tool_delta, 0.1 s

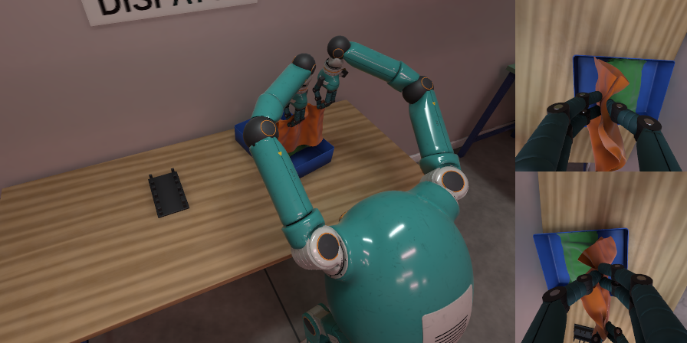R 246 684 1013, -8 99 12, 55 14 -82, 0, tips 0 -9 145, 12 4 146, -12 4 146. L 129 704 932, -7 99 12, -56 -14 81, 0, tips 0 11 145, 12 -7 147, -12 -5 147. Base. Camera 977, 1 72 69, 100 -1 0

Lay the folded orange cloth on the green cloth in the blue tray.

R497487506500500500500t500507497i500494497m500494498 L498514506500500500500t500491497i500506497m500507497 B500500500
